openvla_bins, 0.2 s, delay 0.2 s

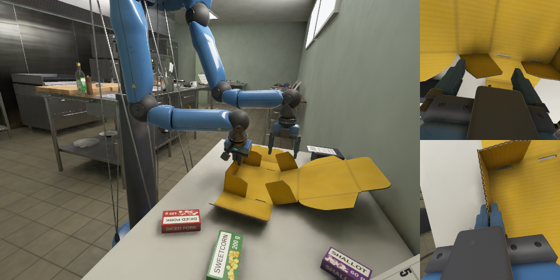R 114 86 840, 10 66 75, 91 25 -34, 7. L 303 55 854, -3 95 31, -91 -16 39, 89. Base. Camera 400, 5 -95 -32

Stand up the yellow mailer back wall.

128 128 128 128 128 128 1 115 125 134 128 128 128 238 128 128 128
